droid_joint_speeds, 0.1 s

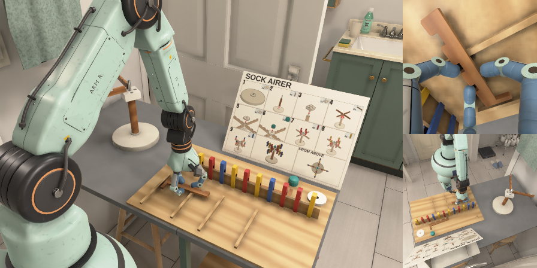R joints 26 39 121 -8 16 -115, 351 -203 835, -4 -7 -100, -13 99 -6, 32, tips 0 -23 133, 21 12 133, -22 12 133. Torso joints 315. Base. Camera -402 -337 1540, 83 10 -55, 12 -99 0

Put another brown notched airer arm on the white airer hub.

[0.00, 0.00, 0.00, 0.00, 0.00, 0.00, 0.83, 0.000, 0.000, 0.000, -0.012, -0.006, 0.000, 0.011, -0.008, 0.000, 0.000, 0.000, 0.000, 0.00]
